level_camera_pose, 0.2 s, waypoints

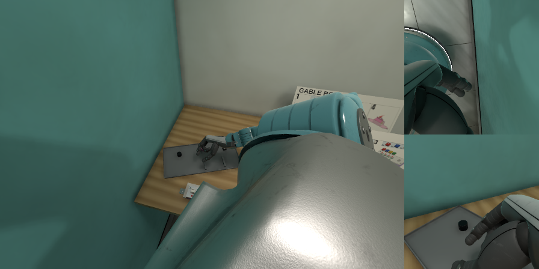R -2 617 431, -57 73 -39, -57 0 82, 15, tips 15 26 125, 16 68 126, 6 44 74. L -285 717 -185, -38 24 89, -12 -97 21, 96, tips 15 12 123, 21 -106 124, 4 -106 125. Base. Head -58 48. Camera 695, 0 74 67, 100 0 0
R499654358443573461443500582015t500500500i500500500m500500500 L429679204462524589488403521096t500500500i500500500m500500500 B500500500 E500500

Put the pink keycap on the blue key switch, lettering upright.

R502655362433572482473499596015i499500500 L429679204462523590489403520096 E501500
